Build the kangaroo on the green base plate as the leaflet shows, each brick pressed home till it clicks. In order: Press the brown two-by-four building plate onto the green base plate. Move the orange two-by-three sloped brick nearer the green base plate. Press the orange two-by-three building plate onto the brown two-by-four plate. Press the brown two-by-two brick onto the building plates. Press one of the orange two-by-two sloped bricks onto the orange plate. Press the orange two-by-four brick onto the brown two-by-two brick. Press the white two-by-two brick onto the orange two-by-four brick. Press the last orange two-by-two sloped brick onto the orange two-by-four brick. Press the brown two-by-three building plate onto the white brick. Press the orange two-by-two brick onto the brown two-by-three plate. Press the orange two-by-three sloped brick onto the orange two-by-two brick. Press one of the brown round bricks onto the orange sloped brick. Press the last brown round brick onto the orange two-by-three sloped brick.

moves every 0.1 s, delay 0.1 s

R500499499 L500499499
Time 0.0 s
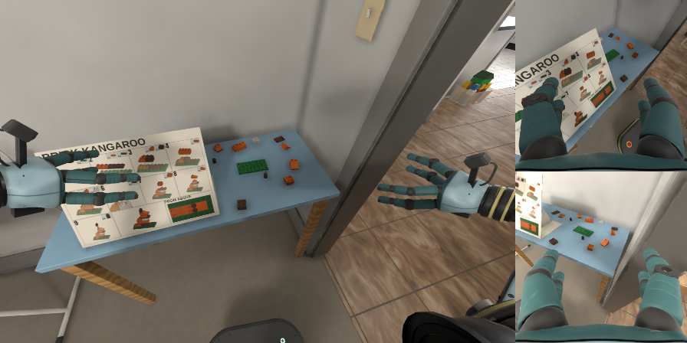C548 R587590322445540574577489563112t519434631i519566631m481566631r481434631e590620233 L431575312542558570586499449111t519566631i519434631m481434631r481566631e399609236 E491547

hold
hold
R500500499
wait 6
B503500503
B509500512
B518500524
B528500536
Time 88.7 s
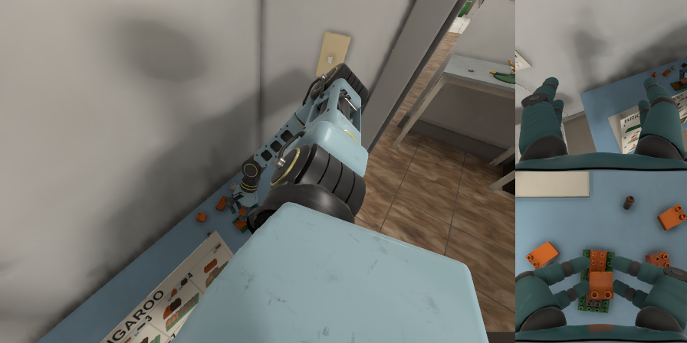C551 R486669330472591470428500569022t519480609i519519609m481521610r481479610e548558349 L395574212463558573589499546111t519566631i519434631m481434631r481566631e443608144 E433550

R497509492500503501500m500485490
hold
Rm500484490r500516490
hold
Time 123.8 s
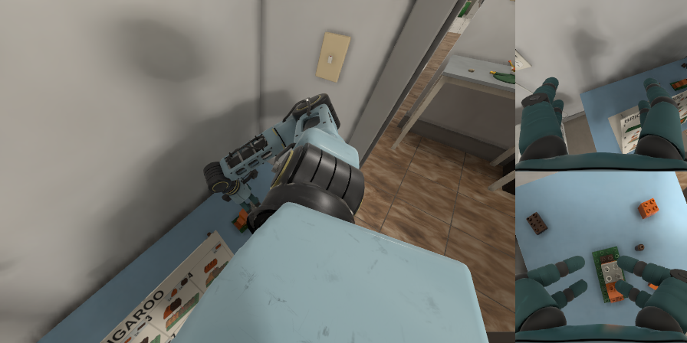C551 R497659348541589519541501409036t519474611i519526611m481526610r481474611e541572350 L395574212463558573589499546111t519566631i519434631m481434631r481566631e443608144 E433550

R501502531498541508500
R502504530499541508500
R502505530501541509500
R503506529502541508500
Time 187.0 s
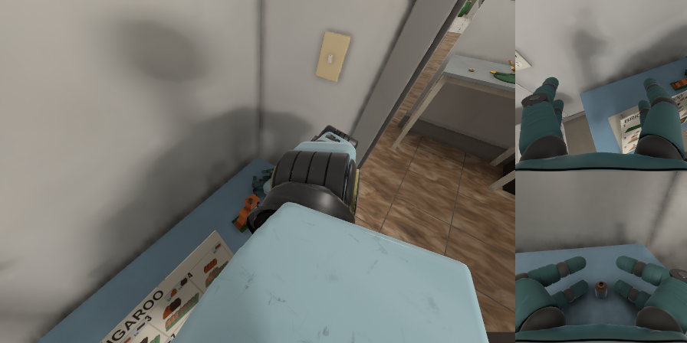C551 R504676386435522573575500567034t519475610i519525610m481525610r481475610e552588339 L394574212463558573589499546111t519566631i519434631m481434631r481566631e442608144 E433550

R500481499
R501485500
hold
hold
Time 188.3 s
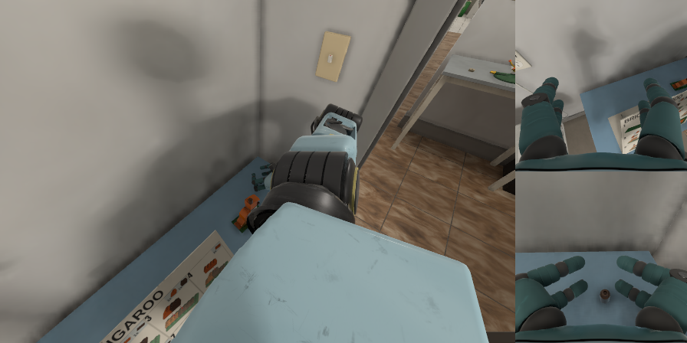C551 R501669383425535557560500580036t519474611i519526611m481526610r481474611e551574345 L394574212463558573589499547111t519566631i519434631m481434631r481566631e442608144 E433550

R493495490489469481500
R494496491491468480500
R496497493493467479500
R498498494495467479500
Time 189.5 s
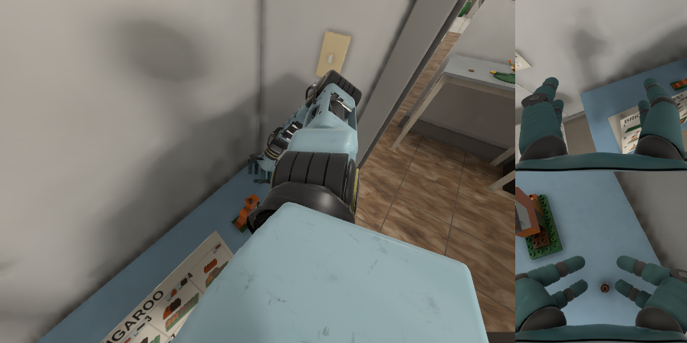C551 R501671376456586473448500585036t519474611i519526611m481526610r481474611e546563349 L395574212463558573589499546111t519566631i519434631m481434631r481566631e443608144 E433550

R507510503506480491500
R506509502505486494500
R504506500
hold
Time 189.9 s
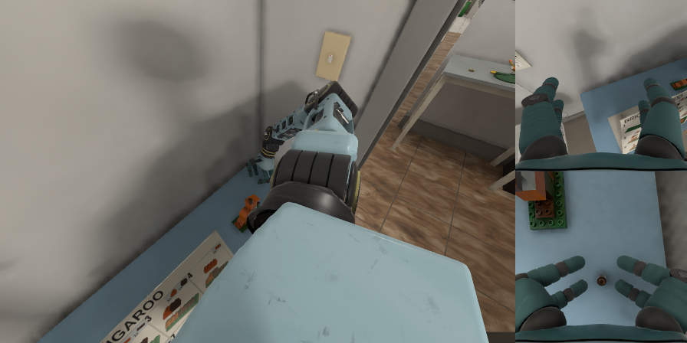C551 R503674377469591471432500573036t519474611i519526611m481526610r481474611e546568348 L395574212463558573589499546111t519566631i519434631m481434631r481566631e443608144 E433550

R501500499501499499500
hold
hold
hold
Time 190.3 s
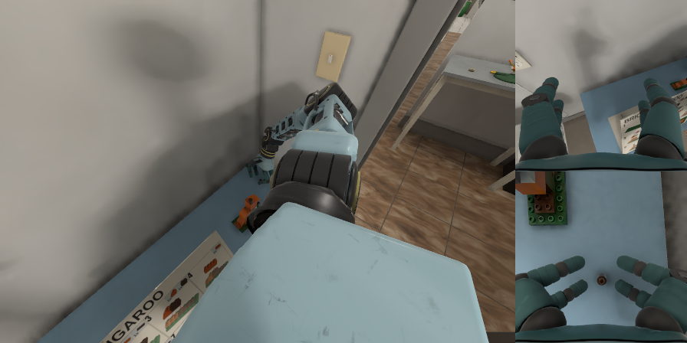C551 R503675377470591472431500573036t519474611i519526611m481526610r481474611e546568349 L395574212463558573589499546111t519566631i519434631m481434631r481566631e443608144 E433550

hold
hold
R500499498
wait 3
R500504499t500503498i500497498m500496498r500503498
R500509499500499500500
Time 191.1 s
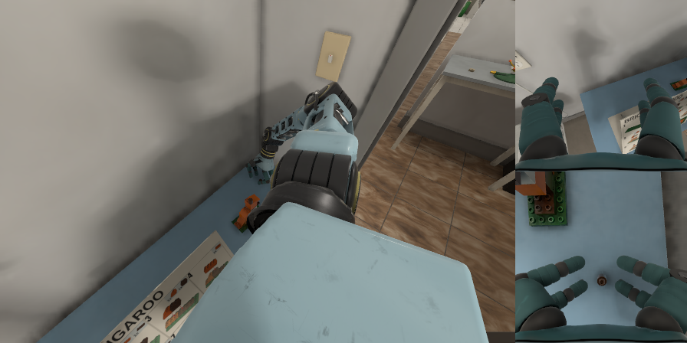C551 R503675377470591472431500573036t519474611i519526611m481526610r481474611e546568349 L395574212463558573589499546111t519566631i519434631m481434631r481566631e443608144 E433550

R500514499t500503499
R500516499t500502499i500498499m500497499
R500515499t500504498i500495497m500494497r500505497
R500511499t500501499i500498499m500498499r500502499
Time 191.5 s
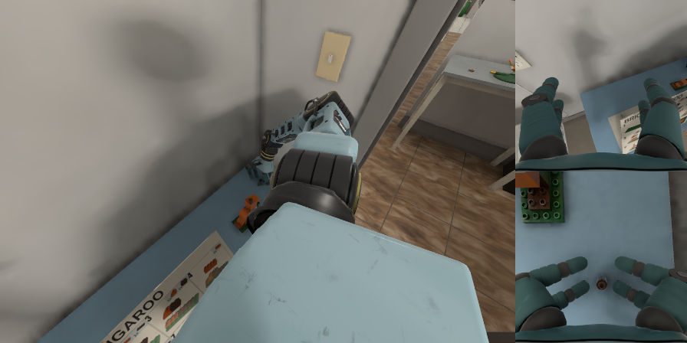C551 R503679377470591471431500572029t519478609i519523609m481522609r481477609e546575347 L395574212463558573589499546111t519566631i519434631m481434631r481566631e443608144 E433550

R501506499t500500501i500500501m500501501r500500501
hold
Rr500499501
hold
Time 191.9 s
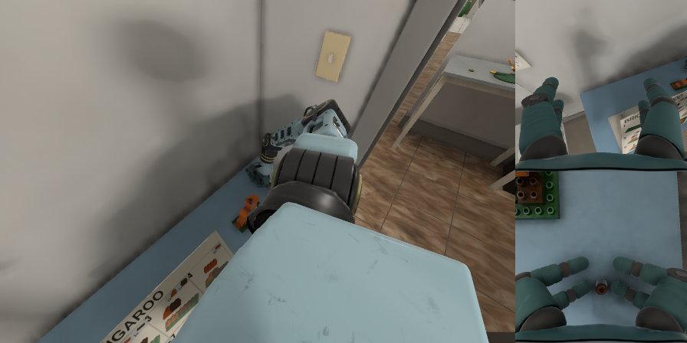C551 R503682377470591471431500572028t519478609i519522609m481522609r481478609e546577347 L395574212463558573589499546111t519566631i519434631m481434631r481566631e443608144 E433550

hold
Rt500505500i500495500m500495500r500505500
hold
Rt500505500i500495500m500495500r500505500
Rt500505500i500495500m500495500r500505500
Rt500504500i500495500m500495500r500505500
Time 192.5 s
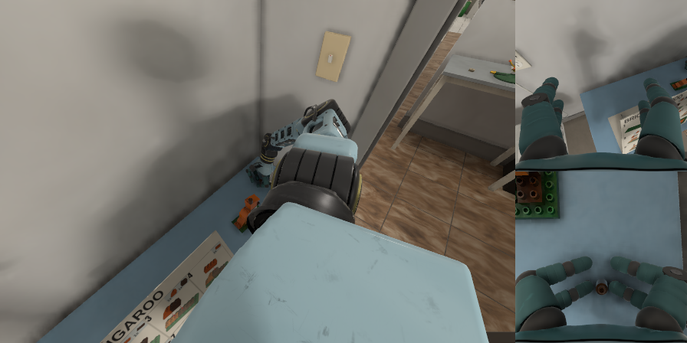C551 R503682377470591471431500572018t519483609i519517609m481517609r481483609e546577347 L395574212463558573589499546111t519566631i519434631m481434631r481566631e443608144 E433550

Rt500503498i500495498m500496498r500505498
Rt500506496i500491494m500491494r500509494
Rt500507495i500490492m500489492r500511492
Rt500504497i500494495m500491494r500509494
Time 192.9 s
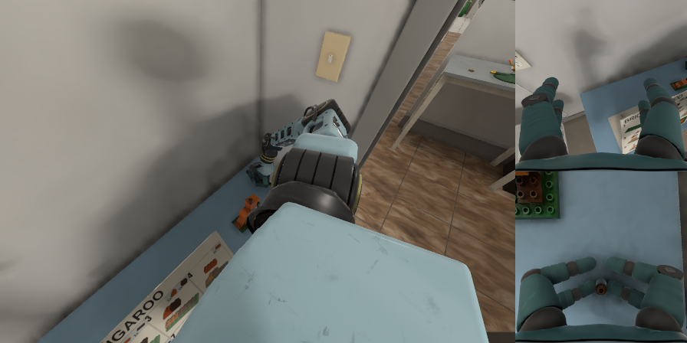C551 R503682377470591471431500572004t519489607i519510606m481513608r481487608e546577347 L395574212463558573589499546111t519566631i519434631m481434631r481566631e443608144 E433550

Rt500497503i500505504m500499501r500501501
Rt500495504
Rm500499501r500501501
Rr500502500
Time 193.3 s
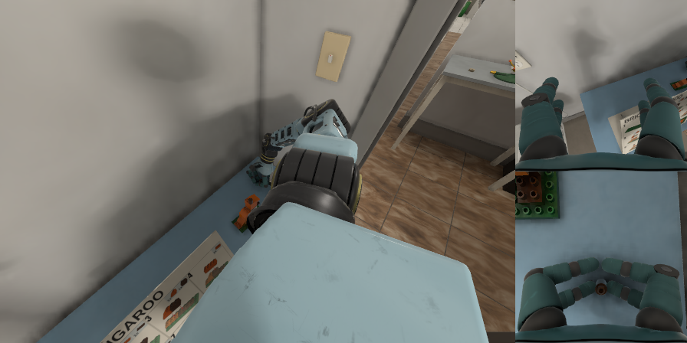C551 R503682377470591471431500572007t519488608i519511607m481514610r481486610e546577347 L395574212463558573589499546111t519566631i519434631m481434631r481566631e443608144 E433550

R500500499i500501501m500498500r500503500
R500497499
R500490498m500497499r500503499
R500480495500496501500
R499468489500489501500r500503498
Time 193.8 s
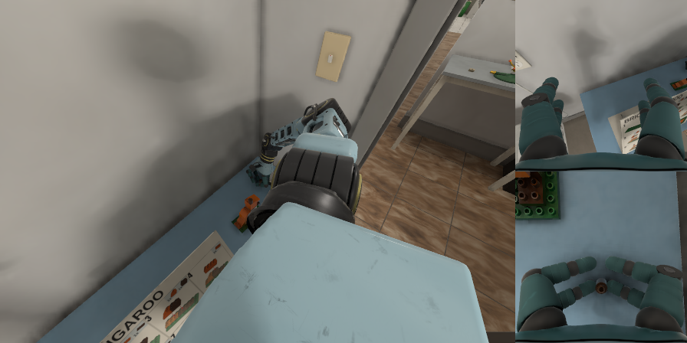C551 R503680377470591471430500572009t519487609i519513609m481514610r481486611e546573347 L395574212463558573589499546111t519566631i519434631m481434631r481566631e443608144 E433550

R498462480500479500500m500496498
R497462471499469500500r500504497
R496465466499462500500
R496468464499459500500m500496497r500504497
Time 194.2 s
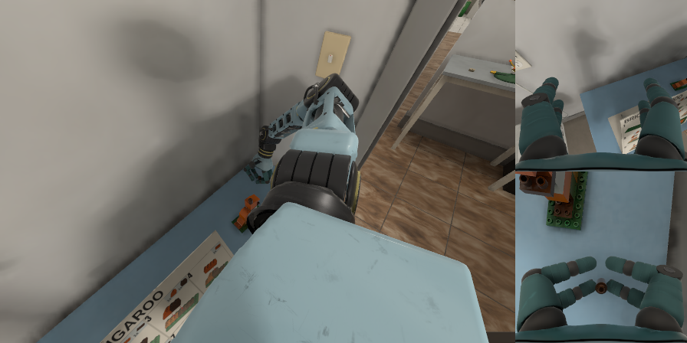C551 R502668370479591465414499551009t519487609i519513609m481514610r481486610e545559350 L395574212463558573589499547111t519566631i519434631m481434631r481566631e443608144 E433550

R495470464499458500500r500504497
R496471464499458500500m500495497
R496472464499457500500m500495497
R496472464499457499500
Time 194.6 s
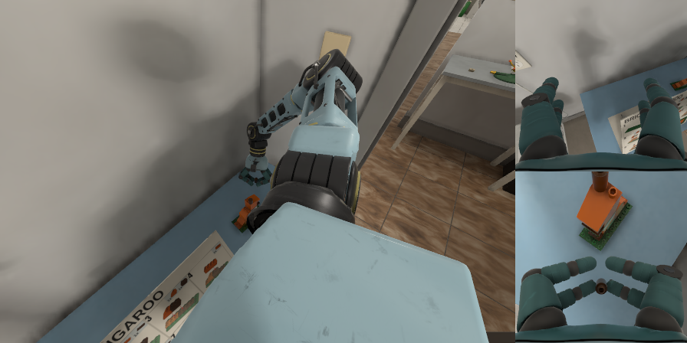C551 R501658358498591459400499504009t519487609i519513609m481514610r481486610e542549350 L395574212463558573588499547111t519566631i519434631m481434631r481566631e443608144 E433550

R495471464499457499500m500495496r500505496
R495471463500458499500
R496474464500460500500
R497480468499465500500m500495496
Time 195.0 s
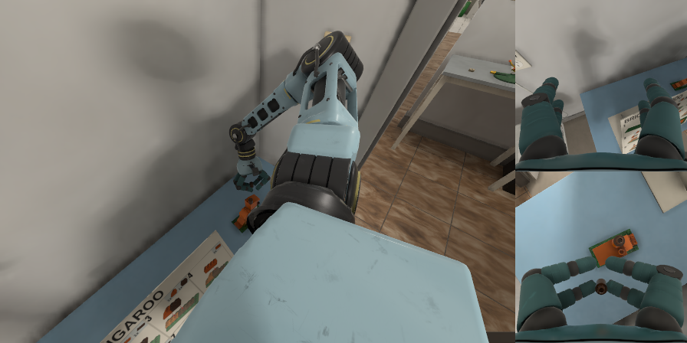C551 R500648345519591464411500454009t519487609i519513609m481514609r481486609e540542350 L395574212463558573588499547111t519566631i519434631m481434631r481566631e443608144 E433550

R498489474499474500500
R498500482499485500500m500494497r500505497
R499505489m500494497r500506497
hold
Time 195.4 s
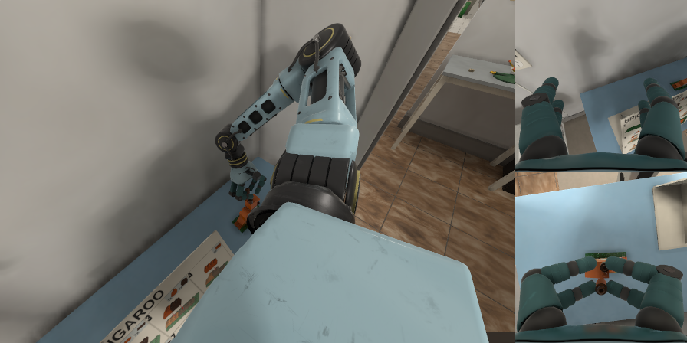C551 R499645337529591470428500431009t519487609i519513609m481514609r481487609e539544351 L395574212463558573589499547111t519566631i519434631m481434631r481566631e443608144 E433550

hold
R501500499500500500500
R501500499
Rm500493496
R500501499
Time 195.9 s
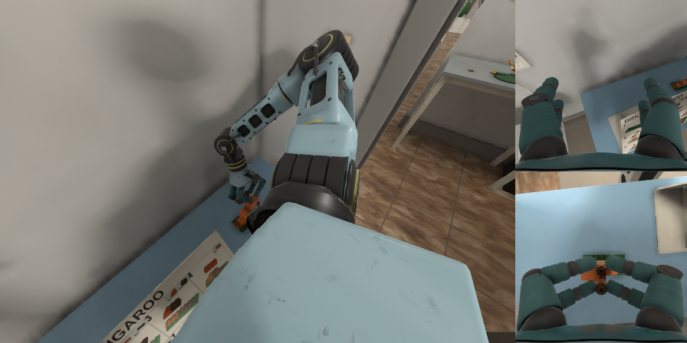C551 R499646337529591470428500430009t519487609i519513609m481513609r481487609e539545351 L395574212463558573589499546111t519566631i519434631m481434631r481566631e443608144 E433550

R500503500500500501500r500507496
R500505500500500502500
R500508499
R501509499
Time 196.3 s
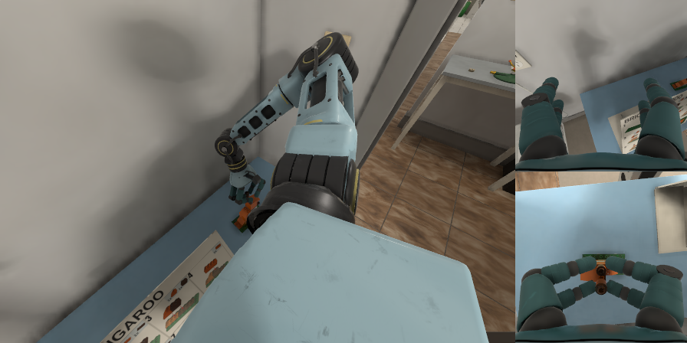C551 R498648337528591470429499430009t519487609i519513609m481513609r481487609e540546351 L395574212463558573589499546111t519566631i519434631m481434631r481566631e443608144 E433550

R502510498m500493496
R502508499
hold
hold
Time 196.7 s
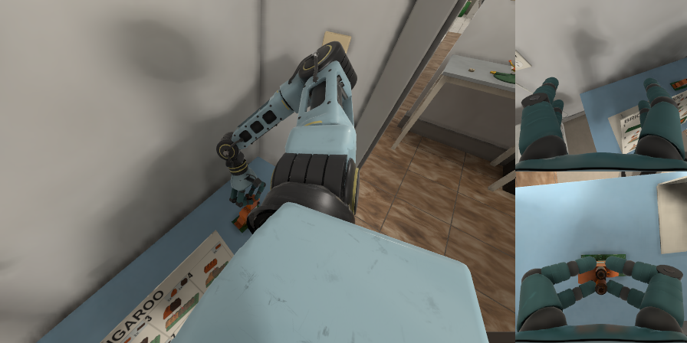C551 R499651336527591470428498430009t519487609i519513609m481513609r481487609e541549351 L395574212463558573589499546111t519566631i519434631m481434631r481566631e443608144 E433550

Rr500508496
Rm500492496
hold
R501501499r500508495
R501502499
R501503499m500492495
R500503499
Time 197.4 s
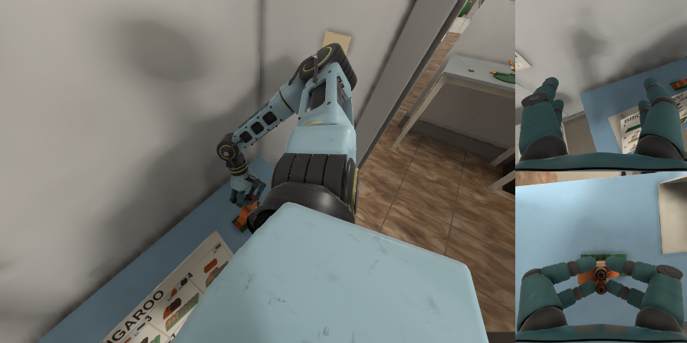C551 R499652336527591470428499430009t519487609i519513609m481513610r481487610e541550351 L395574212463558573589499546111t519566631i519434631m481434631r481566631e443608144 E433550

R500503499
R500503499
Rm500492494
R501502499
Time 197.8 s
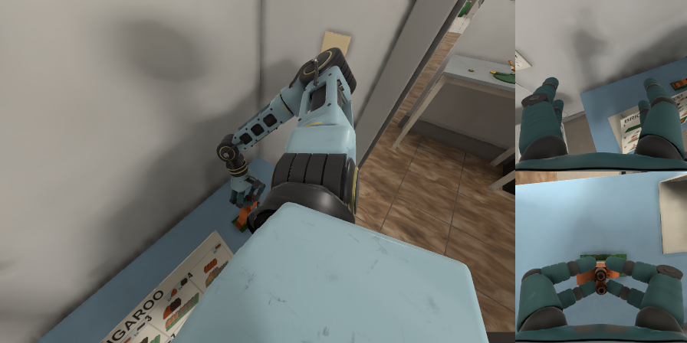C551 R498653336527591470428499430009t519487609i519513609m481513610r481487609e541552351 L395574212463558573589499546111t519566631i519434631m481434631r481566631e443608144 E433550

hold
hold
Rm500492495r500508495
hold
R501501499m500491495
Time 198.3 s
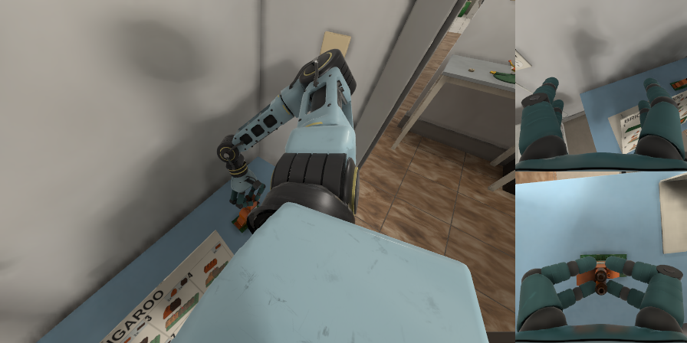C551 R498653336527592470428499430009t519487609i519513609m481513609r481487609e541552351 L395574212463558573589499546111t519566631i519434631m481434631r481566631e443608144 E433550

R501502499
R501504499r500509495
R502505499
hold
R502504499
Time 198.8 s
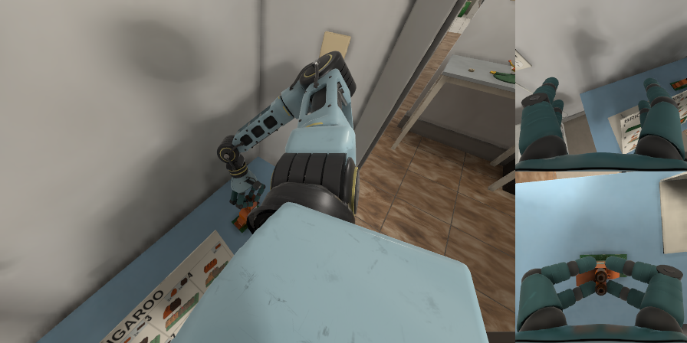C551 R498654336527592470428498430009t519487609i519513609m481513609r481487609e541553351 L394574212463558573589499546111t519566631i519434631m481434631r481566631e442608144 E433550

hold
hold
R501501499500500500500t500494500i500507500m500498497r500503497
R501499499t500491500i500509500m500503497r500498497
Rm500504498r500497498
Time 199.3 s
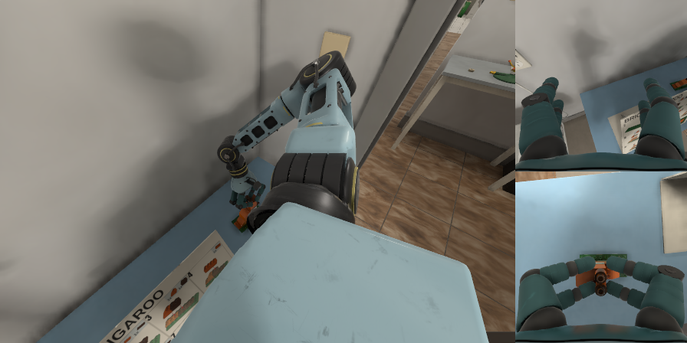C551 R498654336526592471428499430019t519482609i519517609m481514607r481486607e541553351 L394574212463558573589499546111t519566631i519434631m481434631r481566631e442608144 E433550

R501498499m500505499r500496499
Rm500505500r500496500
Rm500505502r500495502
hold
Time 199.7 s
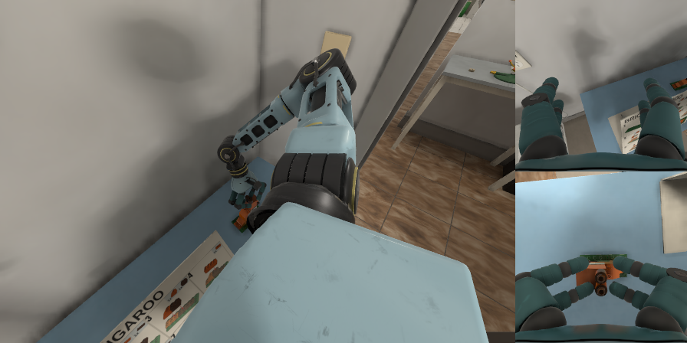C551 R499653336527592471428499430027t519478609i519522609m481519607r481481607e541552351 L395574212463558573589499546111t519566631i519434631m481434631r481566631e443608144 E433550

Rm500503502r500497502
hold
Rm500501501
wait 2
R500494499t500490506i500510506m500510506r500490506
R501487499t500485513i500518515m500518515r500481515
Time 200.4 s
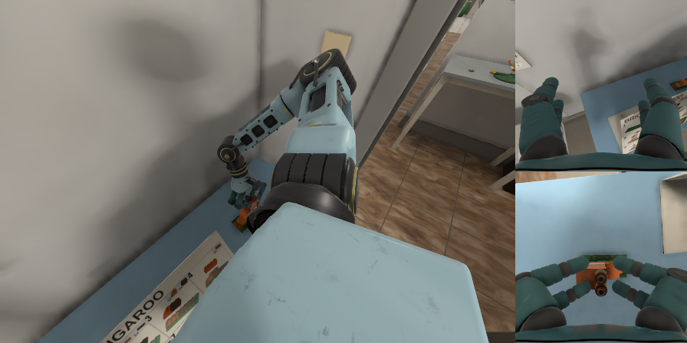C551 R499653336527592471428499430031t519476610i519523610m481524610r481477610e541552351 L395574212463558573589499546111t519566631i519434631m481434631r481566631e443608144 E433550

R501475498r500483514
R503465496t500493507
R505460489t500495504m500504503
R509460483
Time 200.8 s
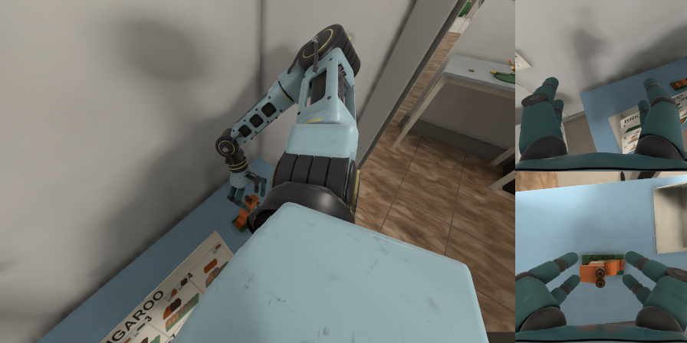C551 R499643335526592471429499430061t519462622i519539623m481540623r481460623e539538349 L395574212463558573589499547111t519566631i519434631m481434631r481566631e443608144 E433550

R512462477
R513466474
R512474477
R509482483
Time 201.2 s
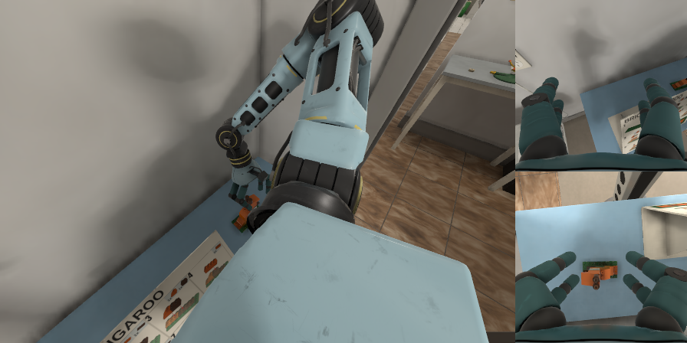C551 R503631327526592471428499430064t519460624i519540624m481540624r481460624e540524343 L395574212463558573589499546111t519566631i519434631m481434631r481566631e443608144 E433550

hold
R503496496
hold
hold
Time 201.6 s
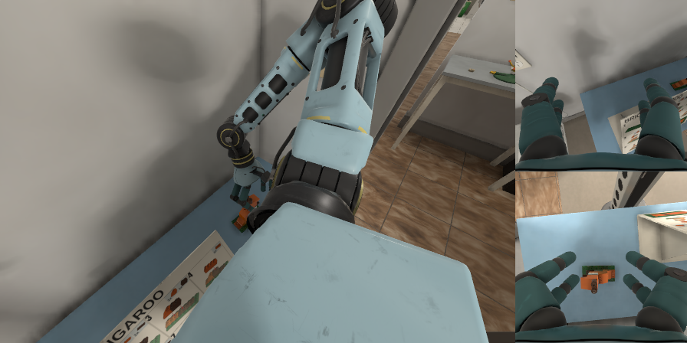C551 R504629325527592471428499430064t519460624i519540624m481540624r481460624e541521341 L395574212463558573589499546111t519566631i519434631m481434631r481566631e443608144 E433550

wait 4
R500500500
hold
hold
hold
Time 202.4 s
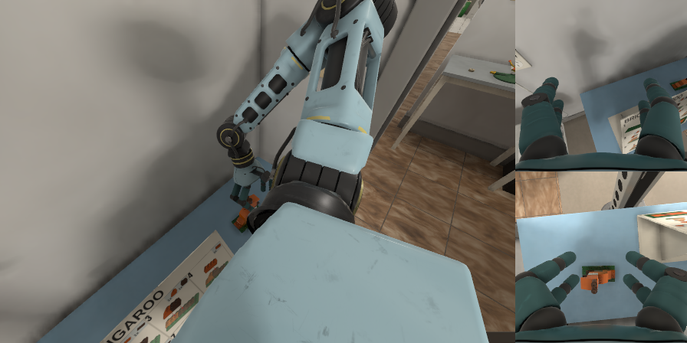C551 R504629325527592471428499430064t519460624i519540624m481540624r481460624e541522341 L395574212463558573589499546111t519566631i519434631m481434631r481566631e443608144 E433550

hold
hold
hold
hold
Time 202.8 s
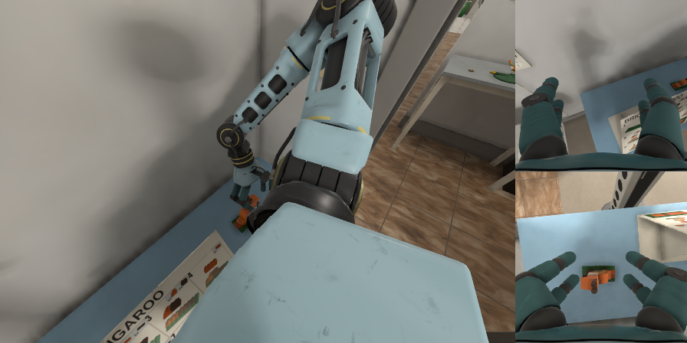C551 R504629325527592471428499430064t519460624i519540624m481540624r481460624e541522341 L395574212463558573589499546111t519566631i519434631m481434631r481566631e443608144 E433550

hold
hold
hold
hold
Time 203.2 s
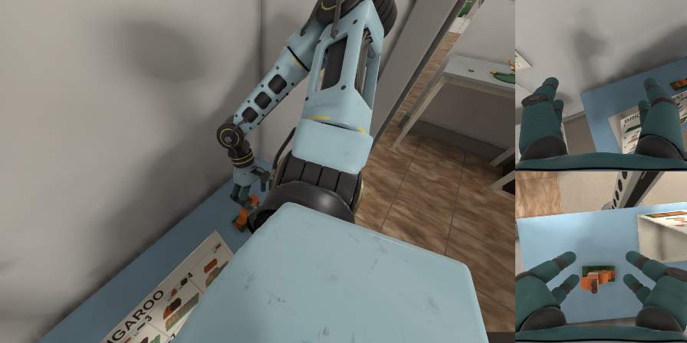C551 R504629325527592471428499430064t519460624i519540624m481540624r481460624e541522341 L395574212463558573589499546111t519566631i519434631m481434631r481566631e443608144 E433550

done
